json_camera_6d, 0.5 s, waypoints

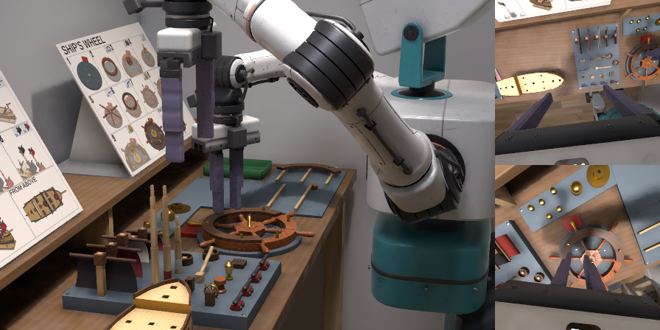R -40 76 1600, 0 96 27, 79 -17 59, 30. L -82 -35 1199, 1 96 28, 26 -27 93, 128. Base. Camera 584, -1 -96 -27
{"right": {"position": [-0.040, 0.076, 1.600], "rotation": [-0.617, -0.214, 0.757, 0.787, -0.171, 0.593], "gripper": 0.030}, "left": {"position": [-0.082, -0.035, 1.199], "rotation": [-0.967, -0.064, 0.247, 0.255, -0.269, 0.929], "gripper": 0.128}, "base": [0.000, 0.000, 0.000]}

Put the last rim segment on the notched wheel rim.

{"right": {"position": [0.008, 0.039, 1.725], "rotation": [-0.035, -0.270, 0.962, 0.999, -0.018, 0.031], "gripper": 0.030}, "left": {"position": [-0.082, -0.035, 1.199], "rotation": [-0.967, -0.064, 0.247, 0.255, -0.268, 0.929], "gripper": 0.128}, "base": [0.000, 0.000, 0.000]}
